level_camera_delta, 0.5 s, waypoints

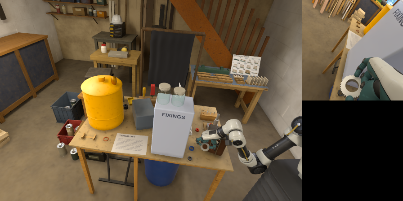R 369 795 667, 0 100 0, -93 0 37, 28, tips 16 18 107, 17 77 108, 7 45 62, -10 43 56, -22 42 51. Base. Camera 1038, 3 57 82, 100 -5 0

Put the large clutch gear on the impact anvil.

R501499500500500500485t500508498i501490497m500500500r500500500l500500500 B399437523
